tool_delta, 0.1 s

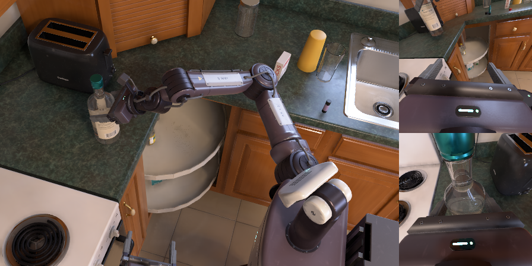R -239 925 767, -84 49 25, 28 -1 96, 80. L -65 1032 395, 0 31 95, 95 29 -10, 110. Camera 1494, 5 80 59, 100 -6 0

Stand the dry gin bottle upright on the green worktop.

R522469537502501499490 L500500499500500500500
